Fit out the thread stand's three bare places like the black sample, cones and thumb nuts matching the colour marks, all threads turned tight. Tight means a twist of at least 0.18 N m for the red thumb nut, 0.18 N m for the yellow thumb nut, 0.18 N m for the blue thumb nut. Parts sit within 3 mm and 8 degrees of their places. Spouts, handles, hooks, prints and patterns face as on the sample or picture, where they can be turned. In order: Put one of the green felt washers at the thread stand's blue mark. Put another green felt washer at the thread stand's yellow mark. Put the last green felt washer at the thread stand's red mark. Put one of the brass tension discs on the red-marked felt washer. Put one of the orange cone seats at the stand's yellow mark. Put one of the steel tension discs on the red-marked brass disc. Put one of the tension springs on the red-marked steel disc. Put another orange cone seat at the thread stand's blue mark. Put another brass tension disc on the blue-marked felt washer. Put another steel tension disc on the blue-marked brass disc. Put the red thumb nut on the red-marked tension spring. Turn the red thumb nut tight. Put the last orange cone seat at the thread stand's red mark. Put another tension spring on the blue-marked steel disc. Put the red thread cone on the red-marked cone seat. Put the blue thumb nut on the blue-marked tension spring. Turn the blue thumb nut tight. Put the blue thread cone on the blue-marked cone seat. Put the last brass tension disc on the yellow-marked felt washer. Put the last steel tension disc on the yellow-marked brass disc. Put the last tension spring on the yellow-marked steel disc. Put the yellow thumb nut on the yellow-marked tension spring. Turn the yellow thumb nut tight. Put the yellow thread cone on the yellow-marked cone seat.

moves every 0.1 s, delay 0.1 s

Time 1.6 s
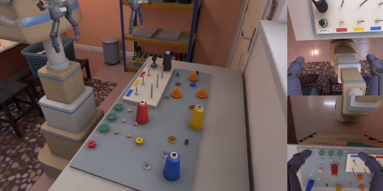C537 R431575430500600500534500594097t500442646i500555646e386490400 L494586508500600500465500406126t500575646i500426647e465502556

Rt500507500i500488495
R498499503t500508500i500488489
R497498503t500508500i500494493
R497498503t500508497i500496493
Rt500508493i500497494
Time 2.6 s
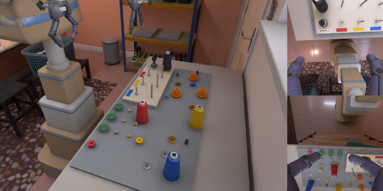C537 R431575430500600500534500594053t500463636i500533632e386489400 L494586508500600500465500406126t500575646i500426647e465502556

Rt500502501i500496499 B499500506
Rt500498503i500500501 B498499515
Rt500501498i500501500 B496498524
Rt500501497 B495497533
Ri500501500 B494496542
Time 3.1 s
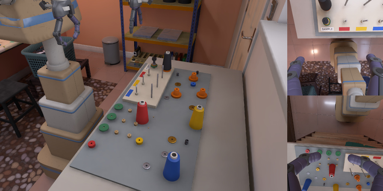C537 R434575432500600500530500595052t500464635i500533633e390489400 L493586513500600500469500405126t500575646i500426647e462502560

B493496550
L496500503 B492496557
B491495564
B491494568
B490493572
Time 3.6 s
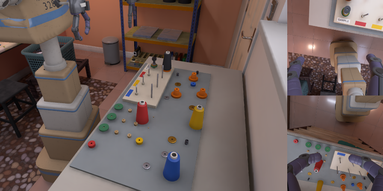C537 R444575445500600500511500599051t500466632i500534633e408489404 L487586536501600500489500401126t500575646i500426647e447501576

B489493576
B489493579
B489493580
B489493581
B489493579
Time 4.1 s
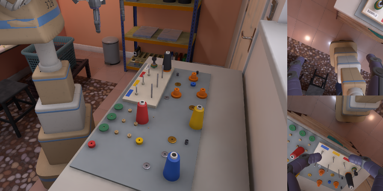C537 R456575466500600500481500598051t500466632i500534633e432489416 L469586565501600500518500402126t500575646i500426647e420501592

B489494576
B489494574
R502500502 B490494569
B491494566
L501499501 B492495559
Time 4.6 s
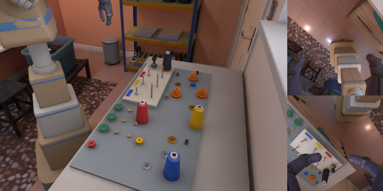C537 R460575491500600500452500588051t500466632i500534633e455490440 L442586589500600500548500412126t500575646i500426647e386502599

B493496550
B494496544
B495497535
B496498526
B497499517
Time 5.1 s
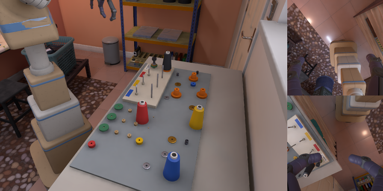C537 R459575504500600500439500579051t500466632i500534633e462490451 L426586598500600500561500421126t500575646i500426647e371502599

B499499508
hold
hold
hold
hold
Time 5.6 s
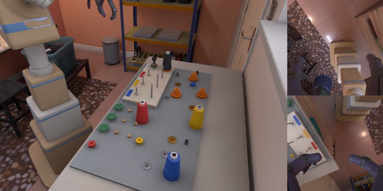C537 R459575507500600500436500577051t500466632i500534633e463490454 L423586600500600500564500423126t500575646i500426647e368502598

hold
R498502500e506511503 L498502500e502505499
R498509500e512527504 L498510500e502513499
R499518500e514539505 L498518500e502521499
R499523500e514544506 L498523499e503525500
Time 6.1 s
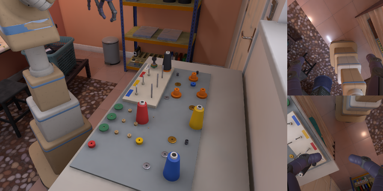C537 R459578506500600500436500577051t500466632i500534633e466495454 L423590600500600500564500423126t500575646i500426647e368505599

R498524500e511539506 L498524499e503525501
R498522499e505529504 L498523500e503524500
R498519499e501522502 L498520500e502523499
R498518500e500521502 L497518500e502522499
R498517500e500520503 L498516500e502521499
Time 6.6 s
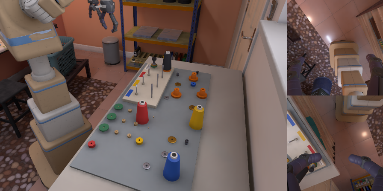C537 R459591506500600500436500577051t500466632i500534633e470514455 L423603600500600500564500423126t500575646i500426647e368517599

R498513500e499517502 L498512499e502519498
L498505499
L498500500
hold
hold
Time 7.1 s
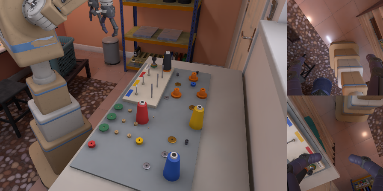C537 R459596506500600500436500577051t500466632i500534633e469520455 L423607600500600500564500423126t500575646i500426647e368524599

hold
hold
R497500501500500501500
R493501503502500504500
R489503505504500508500
R484505508506501513500
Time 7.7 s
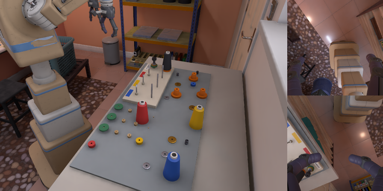C537 R457597507496600502436496577051t500466632i500534633e470521455 L423607600500600500564500423126t500575646i500426647e368524599

R481505511508501516500e511524490
R480504513510502520500e512530487
R480501514512504523500e511534482
R483497515514505524500e510537477
R489493514516506525500e507539472
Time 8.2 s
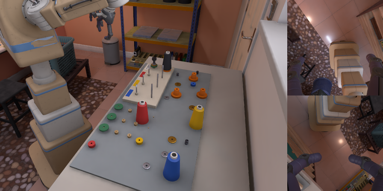C537 R447599515462590520447461576051t500466632i500534633e476534447 L423607600500600500564500423126t500575646i500426647e368524599

R497489512518509525500e502538466
R507486508520512524500e496539460
R519486500520514522500e492536456
R532493489518517519500e485531453
R540509475511520514500e480521453
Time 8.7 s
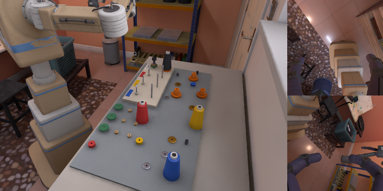C537 R451592519438554557488422561051t500466632i500534633e475554427 L423607600500600500564500423126t500575646i500426647e368524599

R544529458503523511500e474512452
R543545442496526509500e467505453
R538550428491526507500
R532548416487524504500
R525540409484522500500
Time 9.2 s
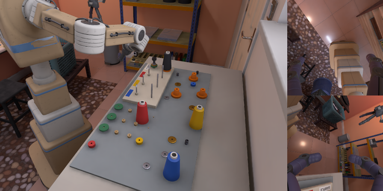C537 R475612490461547579529424559051t500466632i500534633e459558401 L423607600500600500564500423126t500575646i500426647e368524599

R519530405481519497500e470463479
R513518405480515496500e476456489
R509506406478513495500e480452498
R506495412477510494500e483452505
R503488420476507495500e490455513
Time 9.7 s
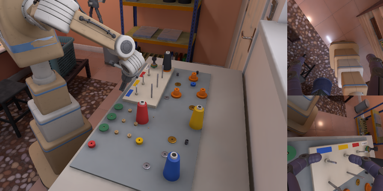C537 R485623433491578562545448572051t500466632i500534633e441532392 L423607600500600500564500423126t500575646i500426647e368524599

R500485429475506497500e495459518
R496485436474508499500e498463522
R493485441474511501500e500467524
R491486449476511501500e502473523
R492486458478510501500e503479521
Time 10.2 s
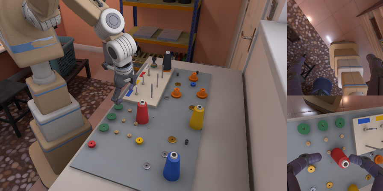C537 R484617400499597525555480581051t500466632i500534633e438515400 L423607600500600500564500423126t500575646i500426647e368524599

R493487467482508500500e504484519
R495489477487505500500
R496492486492503500500
hold
R498498499
